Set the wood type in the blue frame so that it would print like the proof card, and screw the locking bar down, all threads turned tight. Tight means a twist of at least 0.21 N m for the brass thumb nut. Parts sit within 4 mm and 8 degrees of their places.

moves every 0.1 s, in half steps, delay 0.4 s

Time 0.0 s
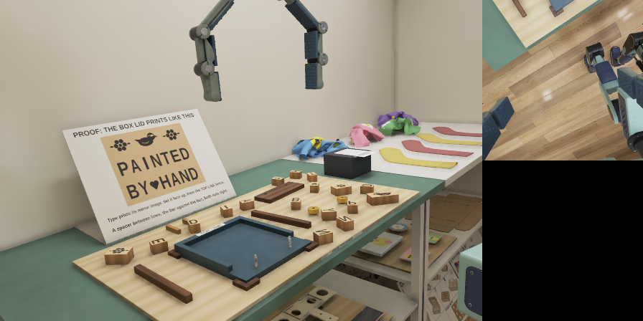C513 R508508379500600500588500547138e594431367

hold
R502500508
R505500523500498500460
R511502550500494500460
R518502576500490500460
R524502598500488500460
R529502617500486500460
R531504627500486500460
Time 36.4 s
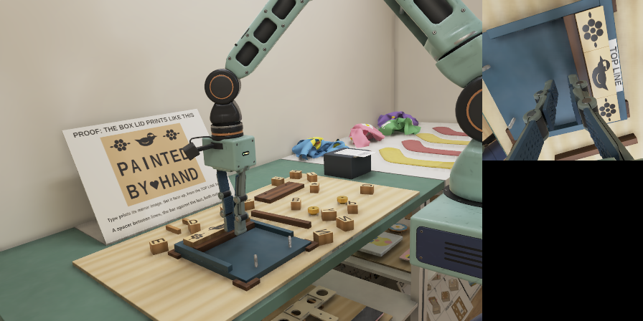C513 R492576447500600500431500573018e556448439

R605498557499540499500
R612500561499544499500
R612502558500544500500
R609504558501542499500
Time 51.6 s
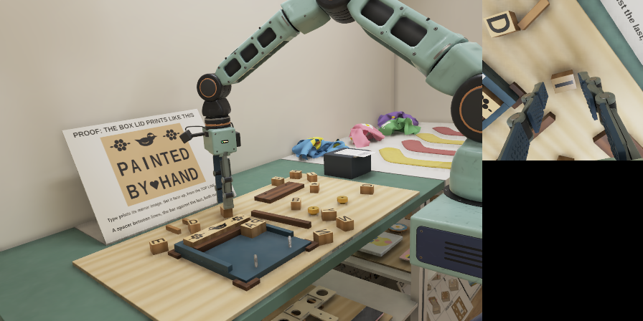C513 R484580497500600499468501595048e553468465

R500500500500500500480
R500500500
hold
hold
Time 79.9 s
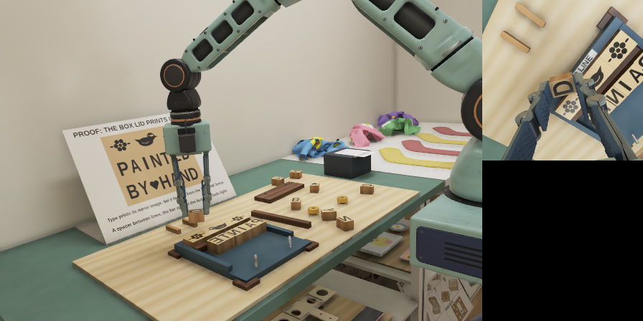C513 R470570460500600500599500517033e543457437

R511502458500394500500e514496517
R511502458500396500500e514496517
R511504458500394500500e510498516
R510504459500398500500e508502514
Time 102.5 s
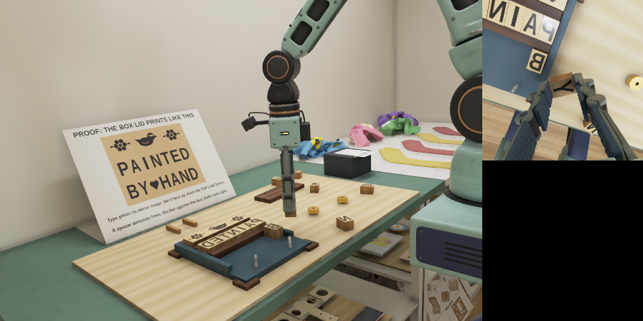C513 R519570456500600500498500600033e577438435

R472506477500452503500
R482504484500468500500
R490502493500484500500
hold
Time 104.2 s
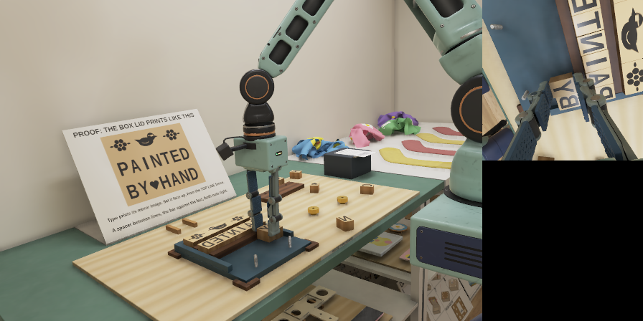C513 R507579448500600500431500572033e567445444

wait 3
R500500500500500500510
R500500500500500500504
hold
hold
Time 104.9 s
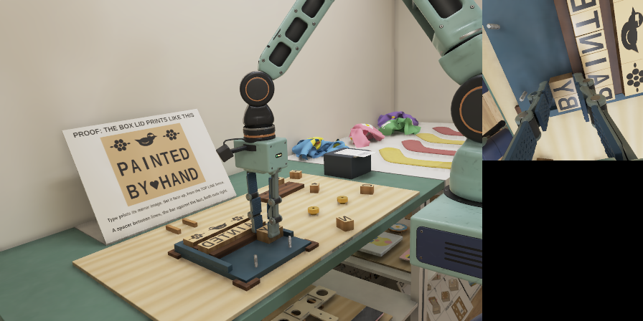C513 R507579448500600500431500572033e567445444

R500494500
R500478500
R503468506500502500500
R508474517500506500500
R517486534500512500511
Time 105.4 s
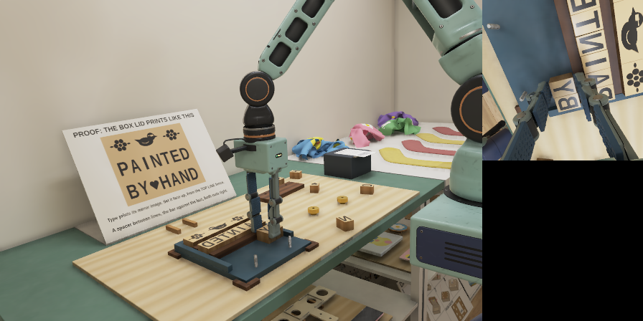C513 R507579448500600500431500572037e567445444

R527492558500520500500
R539496579499528499500
R548498596499536499500
R552500606500540500500
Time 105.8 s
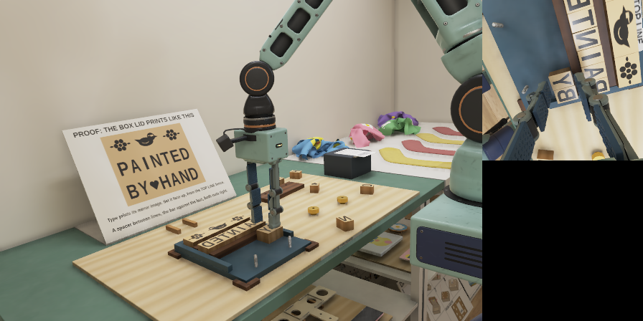C513 R508574450500600500432500573037e570443442

R555500609501540499500
R555502609501540499500
R554502610500540500500
R554502608500538500500
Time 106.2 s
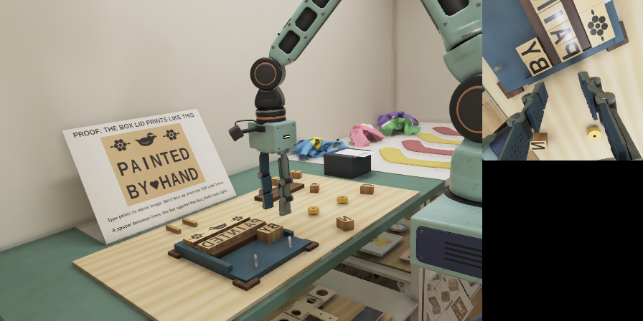C513 R516573466500600499449501586048e576442445

R555504609503538500500
R555504609503540500500
R554506608501540499500
R552506603501538499500
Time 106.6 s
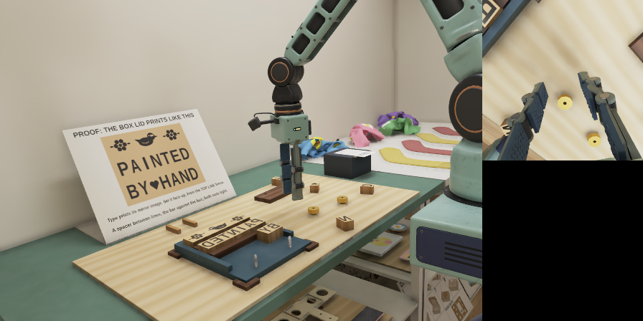C513 R530573492500600499481501598048e582446454

R545506593501534499500
R537506574503528500500
R525506551503520500500
R516504530503510500500
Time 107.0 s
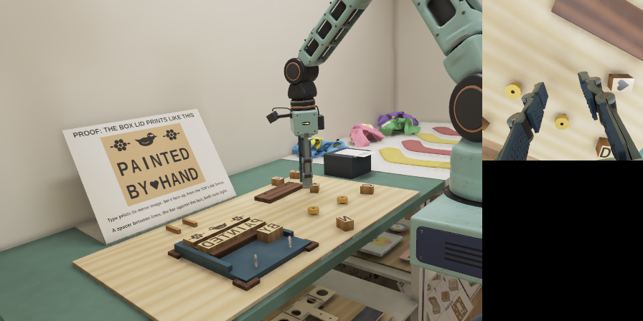C513 R542574516500600499510501599048e585451463

R507502513
R500500503500500500500
hold
R499500499
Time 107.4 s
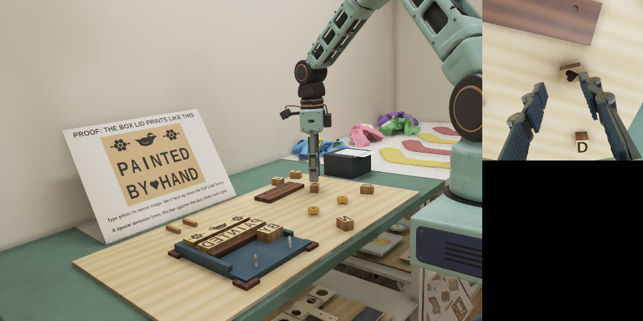C513 R549575529500600499528501596048e585455468

R499506501
R497520506
R496532507
R496532504
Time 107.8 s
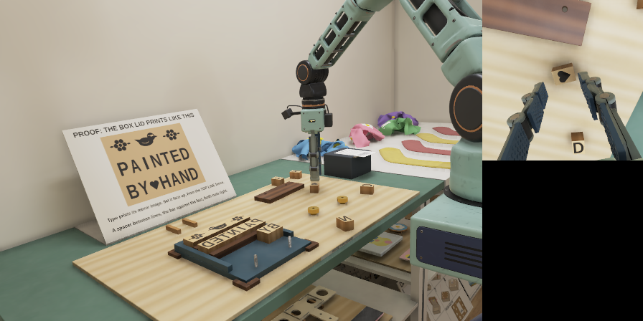C513 R549575531500600499529501596048e586456469

R499522501500502500480
hold
hold
R500500500
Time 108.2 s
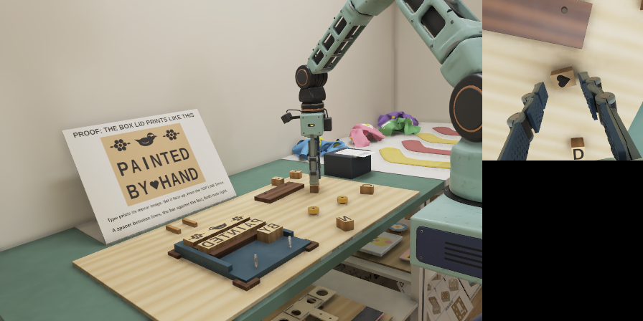C513 R549580532500600499529501596048e584459472

hold
hold
R500492500501500499493
R500474500e510488490
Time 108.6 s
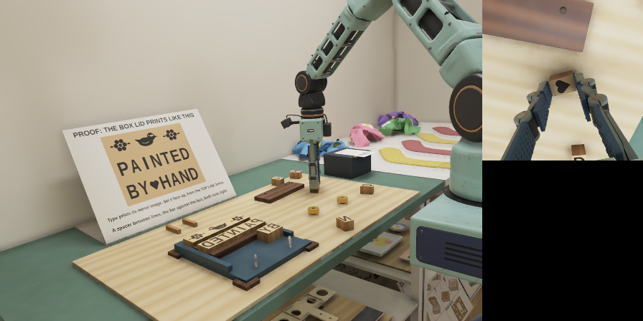C513 R549582532500600499530501595033e584460472

R497456494500502500504
R493450482499510501500
R480456463500524500500
R468474439500540500500
R459490417500554500500
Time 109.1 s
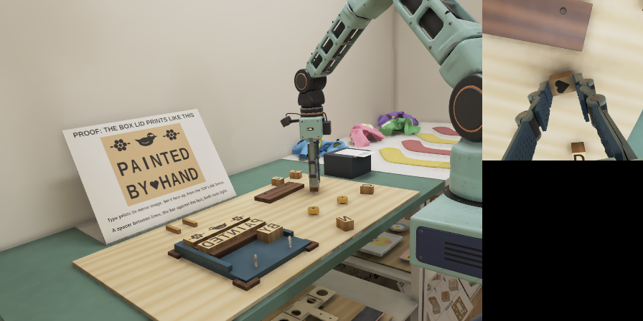C513 R549578532501600500530500595033e585457470

R446496395499568501500
R441496384497576500500
R442498383499578499500
R441498384499578499500
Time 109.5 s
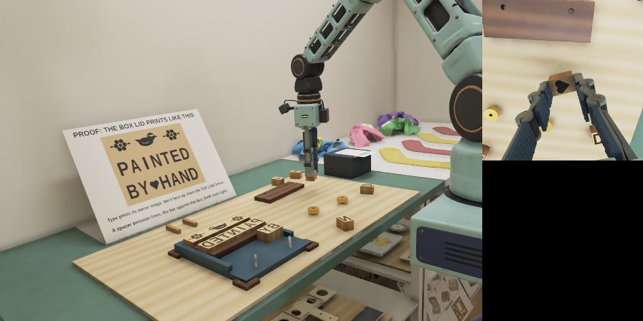C513 R545571524500600500546500589033e584452463

R439498383499578501500
R439500383499578501500
R442500383499578501500
R442502383499578501500
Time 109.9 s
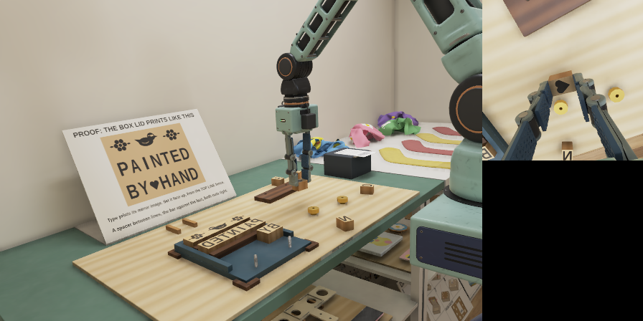C513 R532570501500600500586500552033e576444449

R441502384499578501500
R444504390497574500500
R449504401497566500500
R459506419499554501500
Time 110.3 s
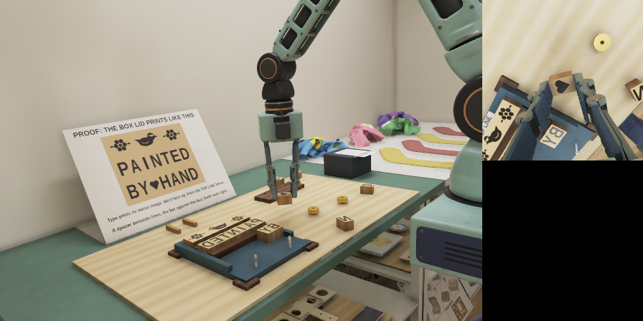C513 R517570472500600501599500487033e568440432

R472506443499538501500
R484504467499524501500
R492502486
R499500496
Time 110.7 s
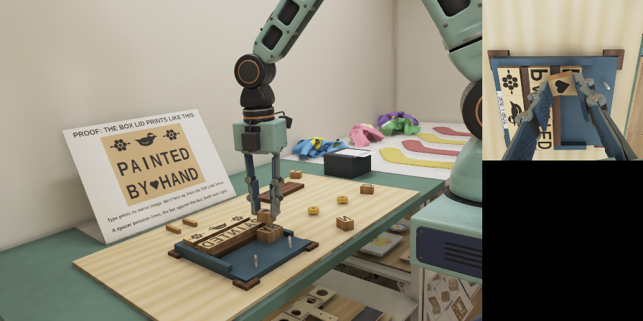C513 R507571451500600500583500444033e563440424

R500500500500500500500
hold
hold
hold
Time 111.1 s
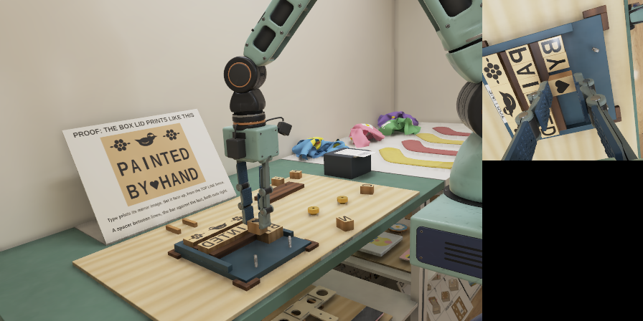C513 R502572443500600500570500428033e561441421

hold
R500498503
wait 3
R499516499
R500530497
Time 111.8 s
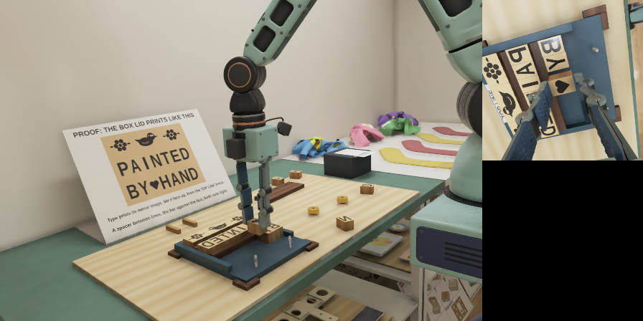C513 R502572443500600500570500428033e561441421

R501532499
R501524501
R501518504
R500512506
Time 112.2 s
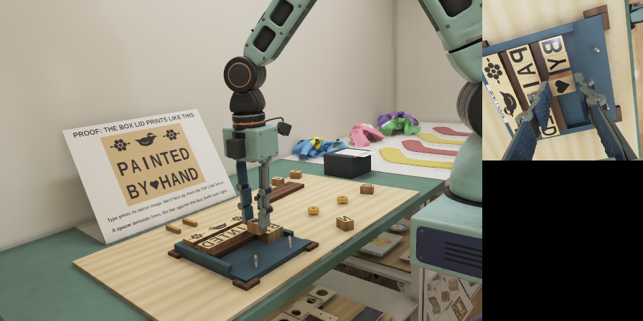C513 R502573443500600500570500428033e560441421

R501508504
hold
R500502500
hold
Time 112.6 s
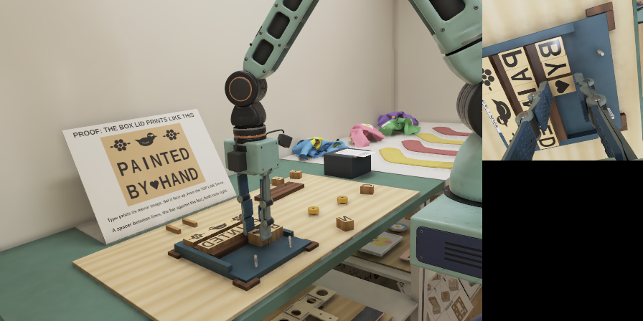C513 R502579444500600500570500428033e556443423

R500502500500500500510
R500502500500500500504
R500498500
R500482500
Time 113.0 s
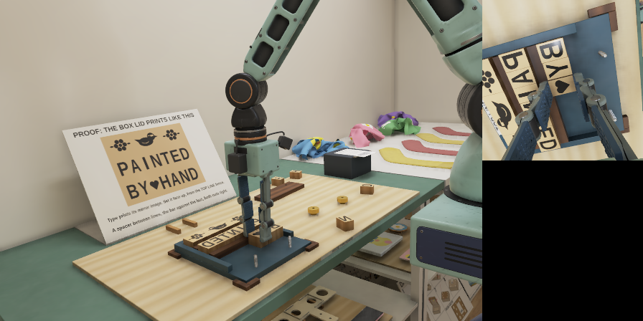C513 R502579444500600500570500428033e556443423

R500468503
R504470516
R510480533500498500511
R518492561500496500500
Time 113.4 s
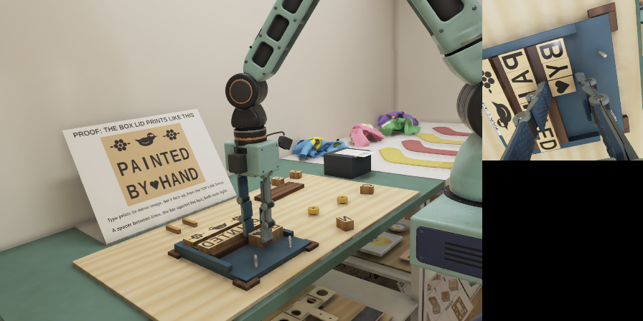C513 R502578444500600500570500428037e557443422

R524496586500496500500e508504540
R531500610501494499500e507508552
R537500625501492499500e506512554
R538500629500492500500
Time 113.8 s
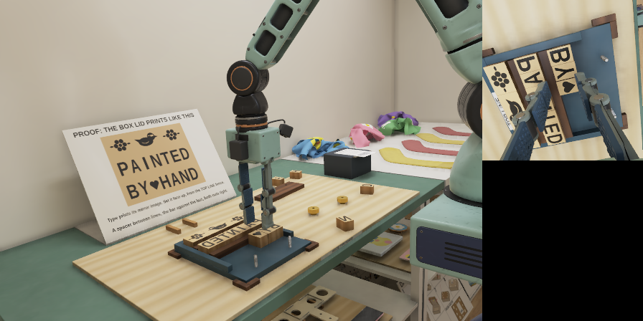C513 R505573451499600500571500430048e561441424

R538500629500494500500
R537502627500494500500
R537504630501492499500
R537504630503492500500
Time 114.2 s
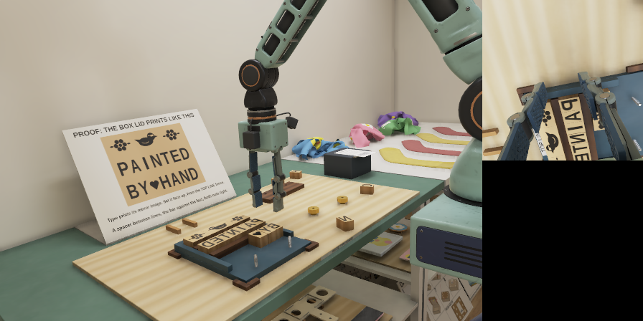C513 R511573473500600500574500433048e562443433

R538502629503492500500
R538502629501494501500
R537504627500494500500
R538506629501492499500
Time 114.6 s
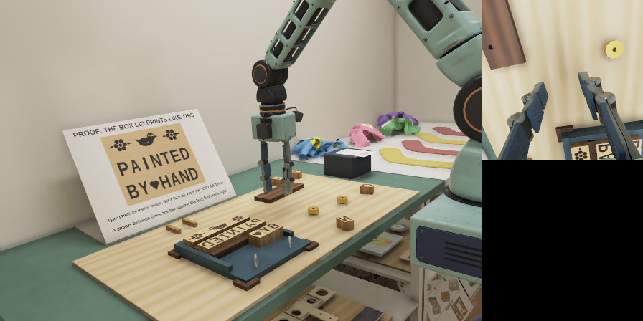C513 R520574505500600499578499438048e563450450

R537508630503492500500
R537506630503492500500
R537506627501494501500
R534508613501494501500
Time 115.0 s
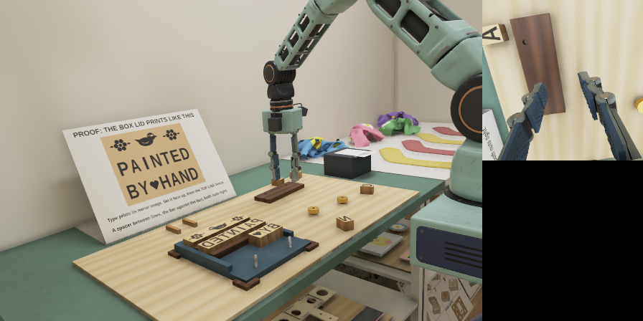C513 R529574533500600499582499442048e564461466

R528508596503494500500
R518506569
R510504544503498500500
R504500521
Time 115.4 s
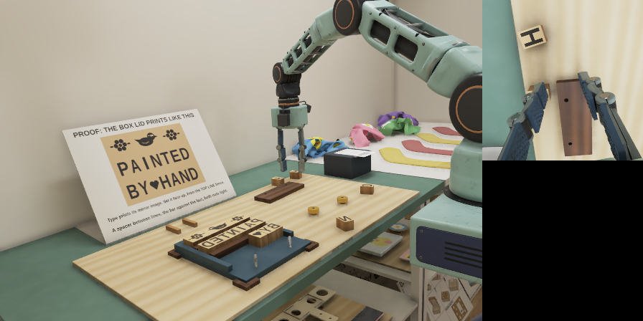C513 R536575557500600498584499446048e566475478

hold
hold
R499500501
hold
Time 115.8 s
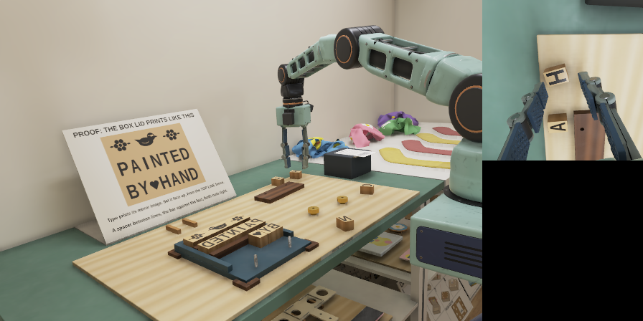C513 R540577570500600499586499449048e569493488

hold
R496512504
R494526508
R496530507500498500500
R497520503501498501480
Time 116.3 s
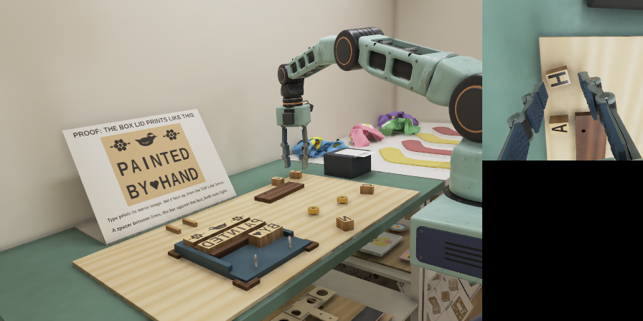C513 R540577570500600500586499449048e569494488

R500510500
hold
hold
hold
